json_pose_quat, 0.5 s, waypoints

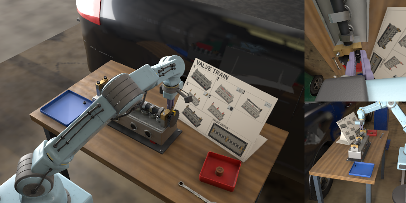R 617 -167 192, 0 0 -100, 100 8 0, 12. Base. Camera -224 -666 1030, 63 44 -64, 57 -82 0
{"arm": {"position": [0.617, -0.167, 0.192], "rotation": [0.002, 0.679, 0.734, -0.001], "gripper": 0.012}, "base": [0.000, 0.000, 0.000]}

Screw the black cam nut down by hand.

{"arm": {"position": [0.620, -0.162, 0.192], "rotation": [0.005, 0.941, 0.338, -0.001], "gripper": 0.000}}
